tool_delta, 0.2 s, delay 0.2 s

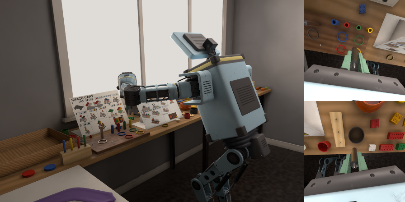R 384 444 1947, -1 100 0, 58 1 81, 19. L -172 384 1520, 0 100 0, 74 0 67, 19. Base. Camera 584, -1 22 97, 100 4 0

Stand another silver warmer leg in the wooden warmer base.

R500500500500500500492 L500500500500500500492 B500569501
